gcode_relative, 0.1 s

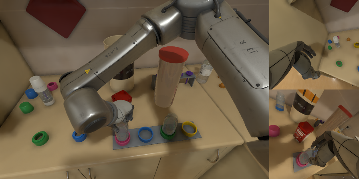R 420 3 120, 1 -3 -100, 77 -64 3, 34, tips 14 24 134, 27 73 136, 7 75 135, -11 46 60. L 350 364 401, -1 0 -100, -71 -71 1, 59, tips 12 -13 134, 26 -89 135, 6 -89 135, -11 -43 71. Base. Head -8 42. Camera 137 -9 546, 73 -10 -67, -14 -99 0

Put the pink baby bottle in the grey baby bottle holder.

T1 G91 G1 X0.0 Y0.0 Z0.0 A0.0 B0.0 C0.0 S19.4
T1 M100 (thumb) 0.0 -6.5 2.0
T1 M100 (index) 0.4 3.4 1.0
T1 M100 (middle) 0.2 3.9 1.6
T2 G91 G1 X-0.5 Y-0.7 Z3.5 A0.0 B0.0 C0.0 S59.9
